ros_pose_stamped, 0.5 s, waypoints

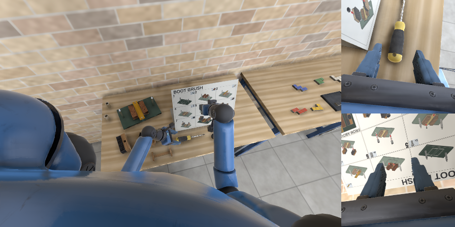R 541 -47 254, 60 22 -77, -34 94 0, 48. L 394 72 69, 34 -58 -74, -85 -52 1, 60. Base. Head 17 59. Camera 94 19 875, 49 15 -86, 29 -96 0
right_pose: {position: {x: 0.5410, y: -0.0471, z: 0.2541}, orientation: {x: -0.161, y: 0.926, z: 0.060, w: 0.336}}
right_gripper: {position: 0.0484}
left_pose: {position: {x: 0.3938, y: 0.0715, z: 0.0690}, orientation: {x: 0.814, y: -0.456, z: 0.312, w: 0.180}}
left_gripper: {position: 0.0595}
base: {forward: 0.0000, left: 0.0000, turn_left: 0.000}
head: {pan: 0.292, tilt: 1.036}

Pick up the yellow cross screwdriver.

right_pose: {position: {x: 0.5414, y: -0.0470, z: 0.2540}, orientation: {x: -0.161, y: 0.926, z: 0.060, w: 0.335}}
left_pose: {position: {x: 0.4160, y: 0.0381, z: 0.0204}, orientation: {x: 0.812, y: -0.462, z: 0.311, w: 0.176}}
base: {forward: 0.0000, left: 0.0001, turn_left: 0.000}
